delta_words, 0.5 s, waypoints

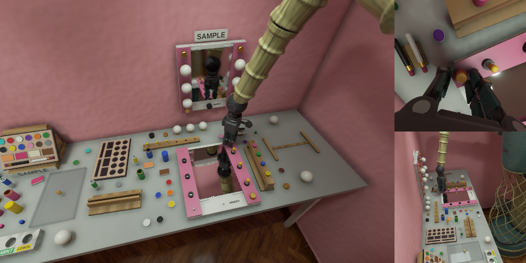R 161 687 608, -1 100 0, -49 0 -87, 35. Camera 1541, 0 72 70, 100 0 0

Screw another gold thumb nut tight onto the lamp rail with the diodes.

R near 1 ccw 18 open 1
